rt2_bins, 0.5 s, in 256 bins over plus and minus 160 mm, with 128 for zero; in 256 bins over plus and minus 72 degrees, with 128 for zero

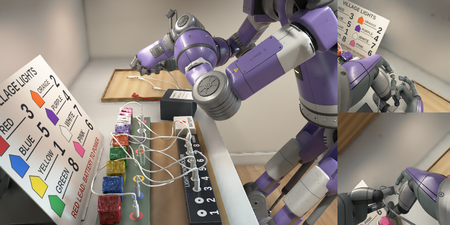R 507 -145 168, 58 79 -19, 81 -59 1, 35, tips 15 12 111, 15 81 112, 7 44 74, -10 40 66. L 507 -152 178, 33 -69 -65, -80 -57 20, 0, tips 17 -35 106, 19 -56 109, 6 -45 63, -10 -43 56. Base. Camera 464 893 465, -4 -92 -40, -100 5 -1

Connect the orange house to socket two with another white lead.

0 107 76 122 102 112 148 161 128 128 128 128 128 128 128 128 128 128 128 128 133 136 134 128 128 128 254 128 128 128 128 128 128 128 128 128 128 128 128 128 128 128
